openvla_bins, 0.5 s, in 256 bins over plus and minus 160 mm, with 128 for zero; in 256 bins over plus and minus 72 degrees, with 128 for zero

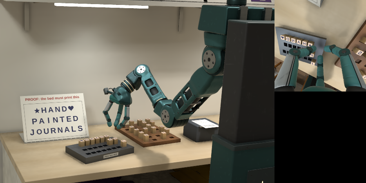R -93 137 1921, -23 96 13, 91 17 39, 27, tips 0 -22 152, 19 11 152, -19 11 152. Base. Camera 649, 5 -97 -22

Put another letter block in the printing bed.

112 97 216 187 60 125 43 128 126 130 130 130 130 125 130 130 128 128 128
